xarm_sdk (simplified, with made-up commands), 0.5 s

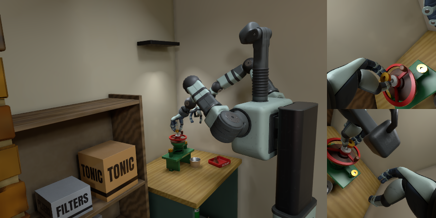R 576 -157 263, 0 0 -100, 97 24 0, 47, tips 12 9 104, 20 69 105, 5 68 106, -8 33 55. L 588 1 237, 1 2 -100, -95 -31 -1, 20, tips 13 -23 104, 20 -56 105, 5 -55 105, -9 -36 47. Base. Camera -462 957 639, 76 -62 -18, -64 -77 -5
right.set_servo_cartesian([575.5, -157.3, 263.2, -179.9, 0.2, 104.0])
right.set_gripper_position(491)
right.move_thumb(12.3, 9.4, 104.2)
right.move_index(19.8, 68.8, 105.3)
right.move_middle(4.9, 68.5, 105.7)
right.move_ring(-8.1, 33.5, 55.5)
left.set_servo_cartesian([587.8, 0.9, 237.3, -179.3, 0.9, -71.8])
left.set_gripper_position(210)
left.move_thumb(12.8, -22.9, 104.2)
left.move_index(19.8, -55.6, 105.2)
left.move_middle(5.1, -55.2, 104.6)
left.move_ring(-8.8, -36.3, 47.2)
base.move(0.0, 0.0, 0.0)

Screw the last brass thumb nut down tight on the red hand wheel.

right.set_servo_cartesian([575.6, -157.8, 263.1, -179.9, 0.3, 103.8])
right.set_gripper_position(489)
right.move_thumb(12.2, 9.3, 104.2)
right.move_index(19.9, 69.3, 105.3)
right.move_middle(4.6, 68.5, 105.7)
right.move_ring(-8.1, 33.4, 55.0)
left.set_servo_cartesian([587.3, -0.1, 225.9, -179.3, 0.9, -71.8])
left.set_gripper_position(51)
left.move_thumb(14.8, -44.0, 96.8)
left.move_index(18.4, -44.4, 101.8)
left.move_middle(4.9, -45.9, 100.8)
left.move_ring(-8.7, -35.9, 47.4)
base.move(-0.1, -0.1, 0.0)
